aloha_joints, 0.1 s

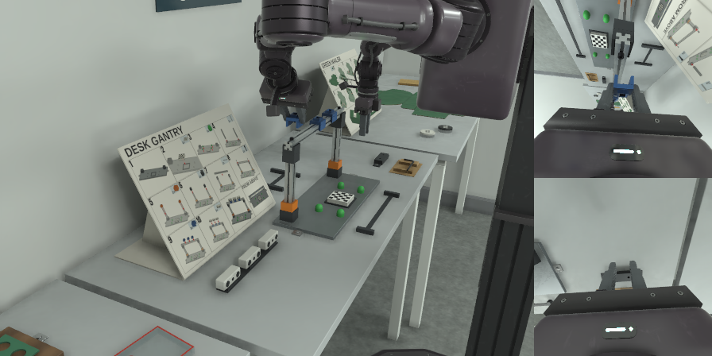R joints 93 78 -121 92 -61 -1 104, 399 -474 872, 0 0 -100, 0 -100 0, 24. L joints 104 58 -113 122 -39 15 -108, 421 57 1049, 5 -64 -76, 100 7 0, 31. Torso joints 799. Base. Camera -75 1174 1399, 42 -82 -39, -89 -46 2
[1.820, 1.017, -1.977, 2.137, -0.672, 0.258, -1.885, 0.28, 1.622, 1.367, -2.118, 1.614, -1.073, -0.011, 1.808, 0.22, 0.799, 0.000, 0.000, 0.000]

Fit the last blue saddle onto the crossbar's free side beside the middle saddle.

[1.791, 0.924, -1.951, 2.125, -0.655, 0.240, -1.857, 0.00, 1.623, 1.368, -2.117, 1.616, -1.074, -0.012, 1.809, 0.22, 0.799, 0.000, 0.000, 0.000]
